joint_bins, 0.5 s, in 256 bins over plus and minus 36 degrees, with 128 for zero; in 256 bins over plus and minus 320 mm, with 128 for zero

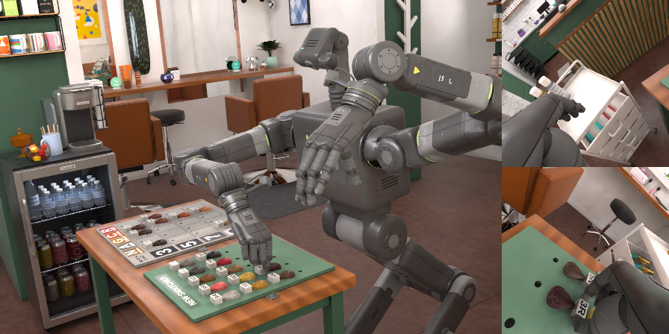R joints 85 14 -82 99 84 -60 -7, 399 118 878, 0 0 -100, 1 100 0, 11, tips 15 28 125, 15 63 126, 6 43 74, -10 40 66, -22 40 59. L joints 3 112 30 98 105 -76 19, 440 433 1148, 0 0 -100, -100 0 0, 96, tips 15 12 123, 21 -106 124, 4 -106 125, -13 -107 122, -28 -104 102. Torso joints 226. Base. Camera 1007 1127 1430, -50 -83 -26, -84 53 -8

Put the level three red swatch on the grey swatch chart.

135 132 136 131 137 120 128 0 128 132 127 129 124 127 128 128 126 128 128 126 128 128 127 128 128 128 128 128 128 128 255 128 128 128 128 128 128 128 128 128 128 128 128 128 128 128 128 128 128 128
